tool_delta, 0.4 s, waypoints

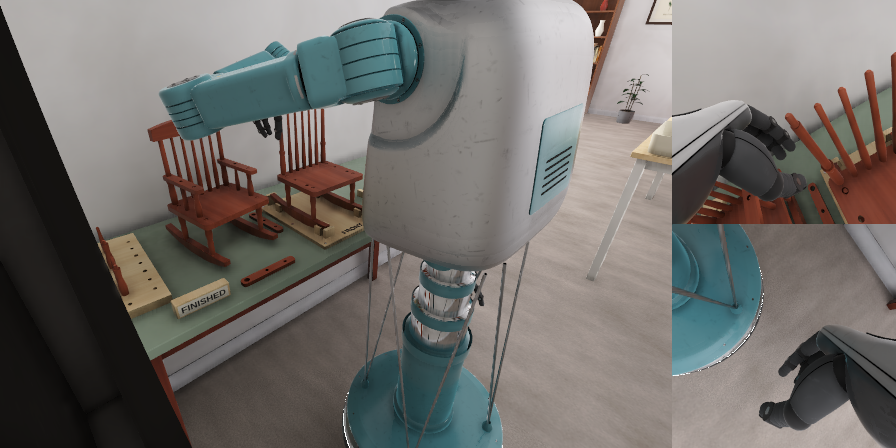R 452 802 898, 50 75 -44, -56 67 50, 24, tips 15 19 124, 16 74 126, 6 43 74. L -177 266 992, 9 99 13, 75 2 -66, 29, tips 15 -25 125, 24 -69 126, 6 -69 125. Base. Camera 1260, 0 49 87, 100 0 0

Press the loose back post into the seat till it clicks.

R500500500500500500501t500500501i500500500m500500501 L533483431498484500499t500500500i500500500m500500500 B500500500
